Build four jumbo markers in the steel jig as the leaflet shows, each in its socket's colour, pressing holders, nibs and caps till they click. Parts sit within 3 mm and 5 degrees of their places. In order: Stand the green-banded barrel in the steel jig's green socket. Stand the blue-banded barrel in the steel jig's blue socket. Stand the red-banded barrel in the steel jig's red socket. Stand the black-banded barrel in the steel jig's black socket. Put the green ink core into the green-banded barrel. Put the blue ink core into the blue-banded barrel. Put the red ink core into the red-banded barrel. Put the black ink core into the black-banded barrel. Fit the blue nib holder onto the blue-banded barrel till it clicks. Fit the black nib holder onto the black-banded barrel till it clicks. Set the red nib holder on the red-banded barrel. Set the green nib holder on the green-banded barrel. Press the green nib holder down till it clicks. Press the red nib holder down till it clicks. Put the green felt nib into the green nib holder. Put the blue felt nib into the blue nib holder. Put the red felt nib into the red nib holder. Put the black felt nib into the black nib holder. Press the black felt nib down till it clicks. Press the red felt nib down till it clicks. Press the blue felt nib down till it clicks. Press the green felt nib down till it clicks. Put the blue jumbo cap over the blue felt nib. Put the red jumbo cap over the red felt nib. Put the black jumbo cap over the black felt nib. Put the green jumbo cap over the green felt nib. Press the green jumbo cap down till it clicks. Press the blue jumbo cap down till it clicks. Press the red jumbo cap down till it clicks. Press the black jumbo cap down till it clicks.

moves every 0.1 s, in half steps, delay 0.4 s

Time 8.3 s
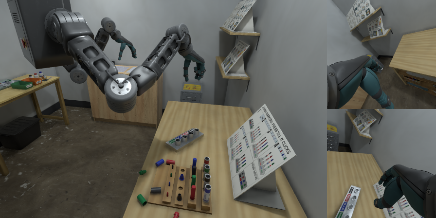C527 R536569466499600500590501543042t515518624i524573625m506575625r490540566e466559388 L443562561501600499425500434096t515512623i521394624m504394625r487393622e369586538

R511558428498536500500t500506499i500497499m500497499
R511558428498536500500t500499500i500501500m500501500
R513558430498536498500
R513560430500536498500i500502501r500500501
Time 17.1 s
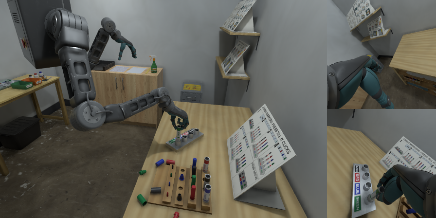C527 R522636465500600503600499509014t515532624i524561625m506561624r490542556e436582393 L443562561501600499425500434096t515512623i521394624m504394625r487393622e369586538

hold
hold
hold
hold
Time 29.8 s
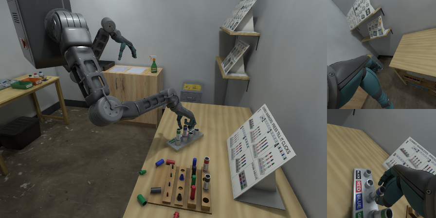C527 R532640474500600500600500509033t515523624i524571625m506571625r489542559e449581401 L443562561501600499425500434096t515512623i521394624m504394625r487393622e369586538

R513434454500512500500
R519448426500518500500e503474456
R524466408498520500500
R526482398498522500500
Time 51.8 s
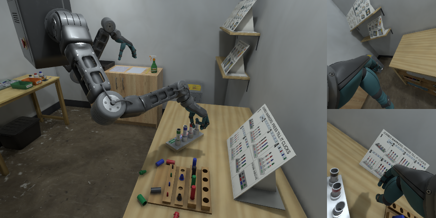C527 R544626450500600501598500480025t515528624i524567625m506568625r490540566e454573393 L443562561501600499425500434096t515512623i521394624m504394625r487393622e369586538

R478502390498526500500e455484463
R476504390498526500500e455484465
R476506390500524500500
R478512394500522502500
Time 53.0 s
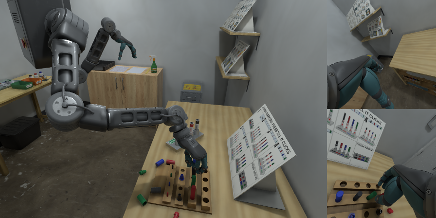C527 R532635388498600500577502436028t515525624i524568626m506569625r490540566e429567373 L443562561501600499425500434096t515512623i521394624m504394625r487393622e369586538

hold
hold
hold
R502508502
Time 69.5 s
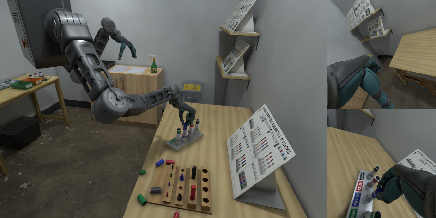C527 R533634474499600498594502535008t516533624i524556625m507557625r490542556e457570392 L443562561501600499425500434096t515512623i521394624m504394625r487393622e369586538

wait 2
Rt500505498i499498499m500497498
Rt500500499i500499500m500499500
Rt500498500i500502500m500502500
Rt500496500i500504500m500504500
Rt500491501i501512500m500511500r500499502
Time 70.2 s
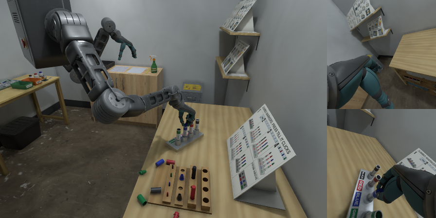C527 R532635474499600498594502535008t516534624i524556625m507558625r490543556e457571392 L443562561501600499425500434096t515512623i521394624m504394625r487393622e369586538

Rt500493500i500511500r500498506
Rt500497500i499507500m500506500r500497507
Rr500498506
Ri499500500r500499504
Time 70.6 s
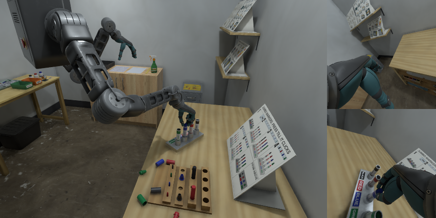C527 R532635474499600498594502535013t515531624i524558625m507560625r490543556e457571392 L443562561501600499425500434096t515512623i521394624m504394625r487393622e369586538

Rm499499500r500500503
R500486496
R500460488500504500500
R499446462500512500500
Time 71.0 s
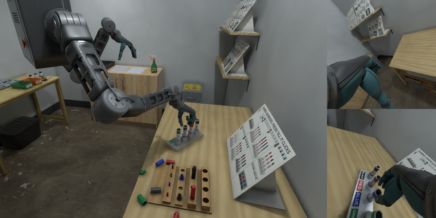C527 R532635474499600498594502535029t515525624i524569625m507569625r490540563e457571392 L443562561501600499425500434096t515512623i521394624m504394625r487393622e369586538

R497454428500520500500e489462444
R496472400500526500500
R496488388500528500500
R496498388500532500500
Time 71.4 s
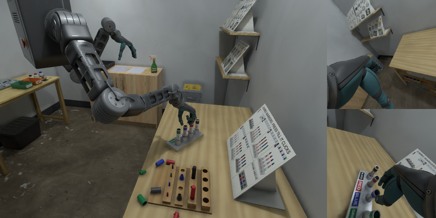C527 R533630472499600499595501532028t516525624i523569625m506568625r490540566e457568389 L443562561501600499425500434096t515512623i521394624m504394625r487393622e369586538

R496504388500534500500
R496506386500536500500
R496506386500538500500
R496506386500538500500e450496477
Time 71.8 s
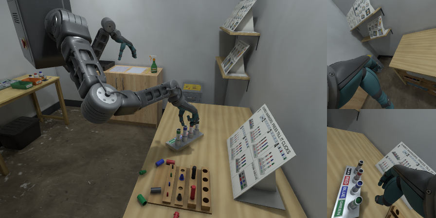C527 R532625454499600499599501517028t516525624i523569625m506568625r490540566e452562378 L443562561501600499425500434096t515512623i521394624m504394625r487393622e369586538

R496506388500538500500e454496481
R496506386498538500500e456498487
R496506386498538500500e458502491
R496506388500536500500e464502493
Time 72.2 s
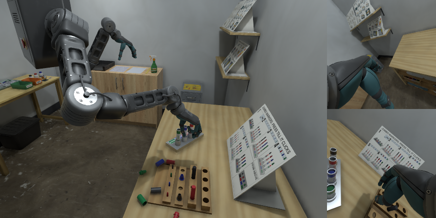C527 R531626430498600500600502491028t516525624i523569625m506568625r490540566e441560371 L443562561501600499425500434096t515512623i521394624m504394625r487393622e369586538

R496508388500534500500e468502493
R496516390498530500500e474502498
R496524396498528500500e482504500
R495534414500524500500e490508504
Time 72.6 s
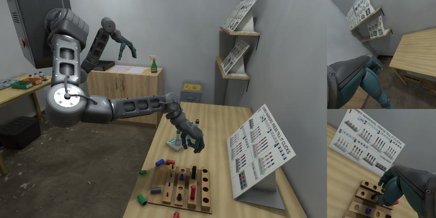C527 R531627406498600500593502464028t516525624i523569625m506568625r490540566e432559368 L443562561501600499425500434096t515512623i521394624m504394625r487393622e369586538

R497546440500518498500e498514510
R501546468498512498500
R500538490
R500524498
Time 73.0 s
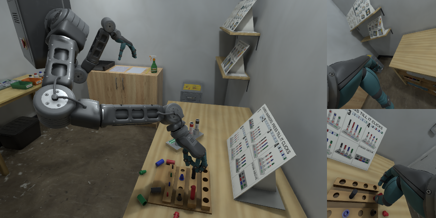C527 R530630383498600501583502444028t516525624i523569625m506568625r490540566e426560367 L443562561501600499425500434096t515512623i521394624m504394625r487393622e369586538

hold
R500502500
R502498502500500500500
hold
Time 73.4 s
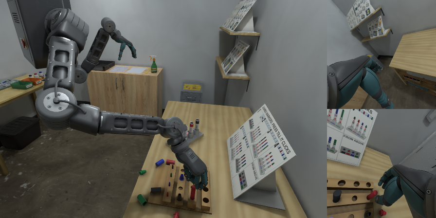C527 R530639375499600501577501436028t516525624i523569625m506568625r490540566e426563369 L443562561501600500425500434096t515512623i521394624m504394625r487393622e369586538

hold
hold
R502504502
R504510504
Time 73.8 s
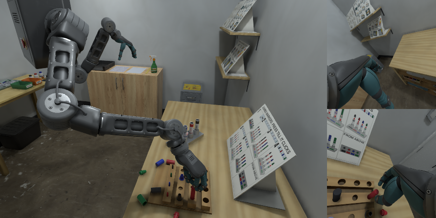C527 R530640375499600500577501436028t516525624i523569625m506568625r490540566e426563370 L443562561501600499425500434096t515512623i521394624m504394625r487393622e369586538

R504518504
R502522502
R502520502
R502514502
hold
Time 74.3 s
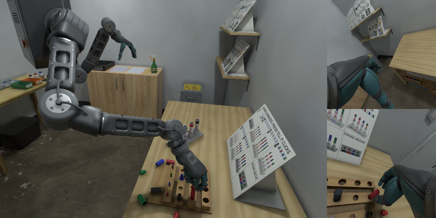C527 R530641375499600500577501436028t516525624i523569625m506568625r490540566e427564370 L443562561501600499425500434096t515512623i521394624m504394625r487393622e369586538

hold
hold
R500500500t499505500i500495500m500495500
hold
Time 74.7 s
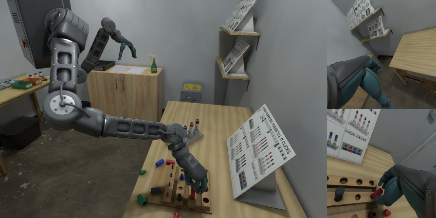C527 R531645376499600500577501436028t516525624i523569625m506568625r490540566e428566372 L443562561501600500425500434096t515512623i521394624m504394625r487393622e369586538

Ri500495500m500495500
Rt500504500i500495500m500495500
Rt500504500i500495500m500495500
Rt500504500i500494500m500495500
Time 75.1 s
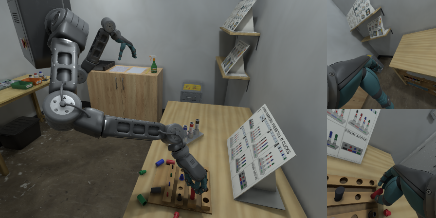C527 R531645376499600500577501436021t515529624i523565626m506564625r490540566e428566372 L443562561501600499425500434096t515512623i521394624m504394625r487393622e369586538

Rt500504500i500494500m500495500
Rt500499500i500494500m500500499
Rt500503499i500498499m500498499
Rt501508497i499498498m500496498r500500499
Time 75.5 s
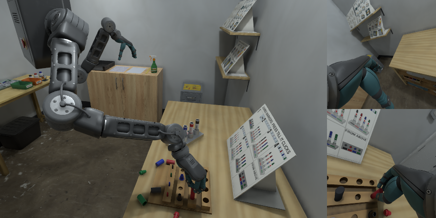C527 R531645376499600500577501436012t515532624i523560626m506559626r490540566e428566372 L443562561501600499425500434096t515512623i521394624m504394625r487393622e369586538

Rt501511497i499498498m500495498r500500497
Ri499497499
R500490500i499496499r500500497
R500470500r500500497
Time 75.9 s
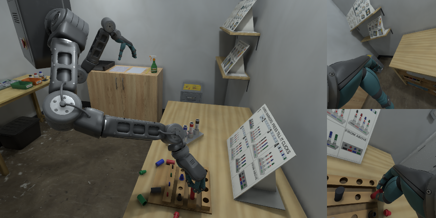C527 R531645376499600500577501436010t515532625i524556626m506558625r490540566e428566372 L443562561501600499425500434096t515512623i521394624m504394625r487393622e369586538

R500450498m500495498
R500438500r500501497e494474478
R502428512500496500500r500501497
R503418532500492500500
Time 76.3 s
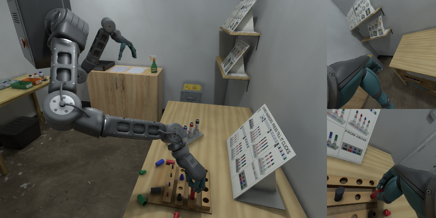C527 R531644376499600500577501436009t515533624i523557625m506558625r490540562e428565372 L443562561501600499425500434096t515512623i521394624m504394625r487393622e369586538

R507422558500486500500t501510498r500501498
R511436578500482502500t501511497i499495498m500494497r500501498e520484492
R512448592500482502500i499494498e530486497
R512460600500480500500r500501499e536492503
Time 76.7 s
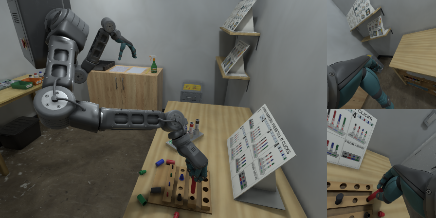C527 R531630377499600500578501438009t515533624i523557625m506558625r490541558e426561368 L443562561501600499425500434096t515512623i521394624m504394625r487393622e369586538

R512470604500478500500e540496507
R512476604500478500500t501511496i499495498m499493497e546496509
R514478604502478500500e552496511
R512482604502476500500e554496515
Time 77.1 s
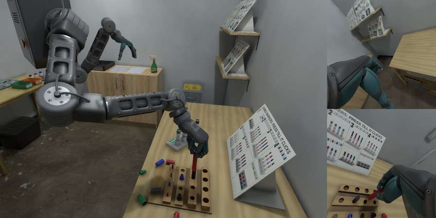C527 R533617394499600500585501447009t515534624i523556625m507558625r490542556e430558366 L443562561501600499425500434096t515512623i521394624m504394625r487393622e369586538

R512482606500476500500e558494519
R512482606500476500500e562492523
R514484606502476500500
R514484606502476500500
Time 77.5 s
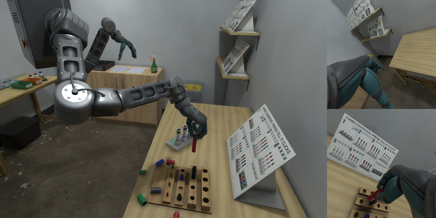C527 R536612418499600500593501464008t515534624i524556625m506557625r490543556e442557369 L443562561501600500425500434096t515512623i521394624m504394625r487393622e369586538

R514484606502476500500
R512482606500476500500
R512484606502478500500
R512486606502480500500
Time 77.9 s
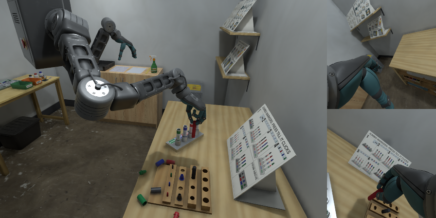C527 R538608438499600500598501479008t515534624i524556625m506557625r490543556e452556373 L443562561501600500425500434096t515512623i521394624m504394625r487393622e369586538

R512496604502482500500
R512504600500482498500
R509518584500486498500
R505534558502490500500
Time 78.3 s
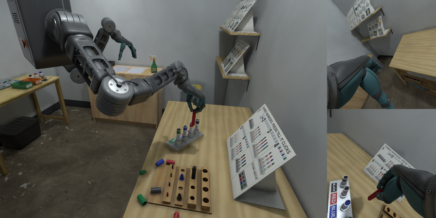C527 R540605460500600500600500495008t515534624i524556625m506557625r490543556e464557383 L443562561501600500425500434096t515512623i521394624m504394625r487393622e369586538

R503540530502492500500
R502534510
R500522502
R500512498
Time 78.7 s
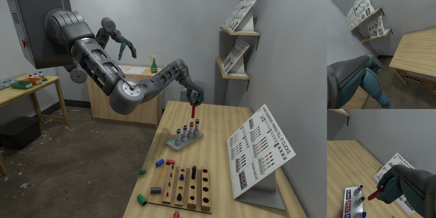C527 R542607480500600500600500507008t515534624i524556625m506557625r490543556e470564398 L443562561501600500425500434096t515512623i521394624m504394625r487393622e369586538

hold
hold
R500498500
hold
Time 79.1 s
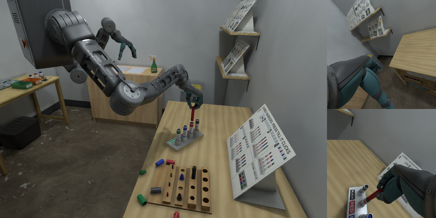C527 R543613482500600500600500510008t515534624i524556625m506557625r490543556e469567402 L443562561501600500425500434096t515512623i521394624m504394625r487393622e369586538

hold
R500500500
hold
R500504500
R500512502498500502500
R500516502
R500514504
R500516500
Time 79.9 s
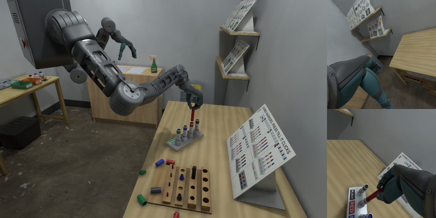C527 R543613482500600501600500509008t515534624i524556625m506557625r490543556e469567401 L443562561501600499425500434096t515512623i521394624m504394625r487393622e369586538

R500516500t500511497
R500522500
R500530500
R500540500
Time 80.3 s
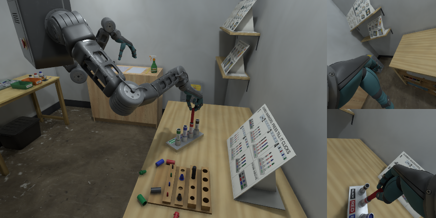C527 R543616483499600500600501510008t515534624i524556625m506557625r490543556e469568403 L443562561501600499425500434096t515512623i521394624m504394625r487393622e369586538

R500546500
R500546500
R498542500
R500534500
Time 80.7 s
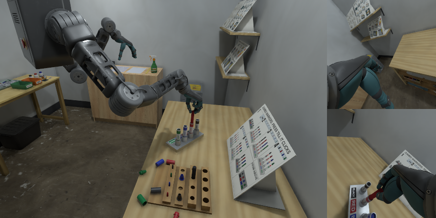C527 R543620483499600500600501510008t515533624i524556625m506557625r490543556e468569403 L443562561501600499425500434096t515512623i521394624m504394625r487393622e369586538

R500528500
R500522500
R500514500
R500508500
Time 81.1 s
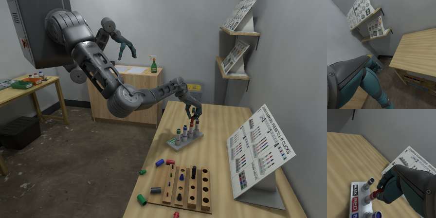C527 R543630483499600500600501510008t515533624i524556625m506557625r490543556e466572405 L443562561501600499425500434096t515512623i521394624m504394625r487393622e369586538

hold
hold
hold
R500500500
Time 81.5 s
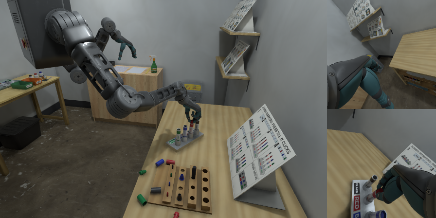C527 R543634483499600500600501510008t515533624i524556625m506557625r490543556e465573406 L443562561501600499425500434096t515512623i521394624m504394625r487393622e369586538

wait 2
Rt500506498i500498499m500496498
Rt500501500i500499500m500499500
Rt500498500i500502500m500502500
Rt500496500i500504500m500504500
Rt500492500i501511500m500511500r500499502
Ri500510500r500499505
